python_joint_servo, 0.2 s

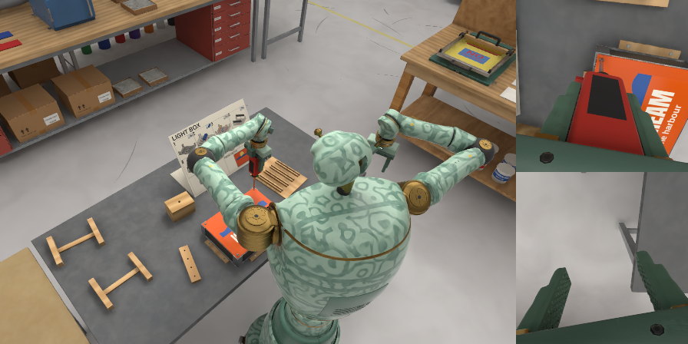R joints 131 76 -115 134 -112 112 -114, 321 -312 310, -1 1 -100, 72 69 0, 66. L joints 93 25 -93 87 -124 105 -34, 502 106 215, -1 1 -100, -90 -45 0, 42. Torso joints 393. Base. Camera -502 430 1305, 65 -22 -73, -26 -96 5
right.servo_j([2.291, 1.322, -2.014, 2.338, -1.963, 1.946, -1.985])
right.gripper.move(0.066)
left.servo_j([1.624, 0.433, -1.624, 1.522, -2.167, 1.831, -0.595])
left.gripper.move(0.042)
torso.move(0.393)
base.move(0.000, 0.000, 0.000)

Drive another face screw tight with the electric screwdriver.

right.servo_j([2.291, 1.323, -2.015, 2.339, -1.964, 1.946, -1.986])
left.servo_j([1.630, 0.430, -1.622, 1.518, -2.165, 1.838, -0.591])
left.gripper.move(0.032)
